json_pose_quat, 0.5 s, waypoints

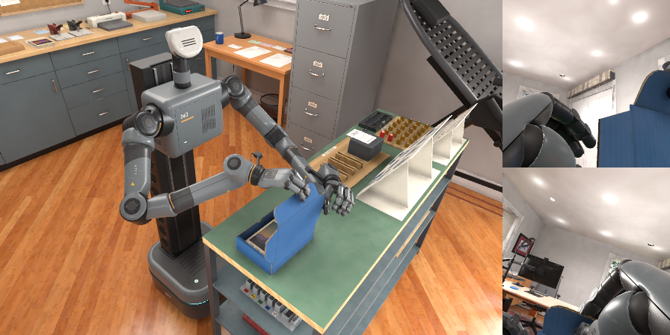R 659 -52 1099, 66 41 -63, 70 -2 72, 0, tips 18 41 123, 24 54 126, 6 53 123, -13 52 120. L 717 37 1006, 32 -89 -32, -69 1 -72, 28, tips 16 -24 123, 26 -69 125, 6 -69 124, -15 -69 121. Base. Camera 1074 -771 1786, -53 61 -59, 75 67 1
{"right": {"position": [0.659, -0.052, 1.099], "rotation": [0.132, 0.586, 0.686, 0.410], "gripper": 0.000, "thumb": [0.018, 0.041, 0.123], "index": [0.024, 0.054, 0.126], "middle": [0.006, 0.053, 0.123], "ring": [-0.013, 0.052, 0.120]}, "left": {"position": [0.717, 0.037, 1.006], "rotation": [0.103, 0.407, -0.703, 0.574], "gripper": 0.028, "thumb": [0.016, -0.024, 0.123], "index": [0.026, -0.069, 0.125], "middle": [0.006, -0.069, 0.124], "ring": [-0.015, -0.069, 0.121]}, "base": [0.000, 0.000, 0.000]}

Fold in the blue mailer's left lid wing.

{"right": {"position": [0.663, -0.053, 1.090], "rotation": [0.128, 0.590, 0.686, 0.406], "thumb": [0.023, 0.075, 0.105], "index": [0.022, 0.027, 0.113], "middle": [0.006, 0.043, 0.118], "ring": [-0.013, 0.047, 0.118]}, "left": {"position": [0.676, 0.047, 1.005], "rotation": [0.101, 0.405, -0.708, 0.570], "gripper": 0.029, "thumb": [0.018, -0.024, 0.123], "index": [0.026, -0.068, 0.125], "ring": [-0.015, -0.070, 0.121]}}
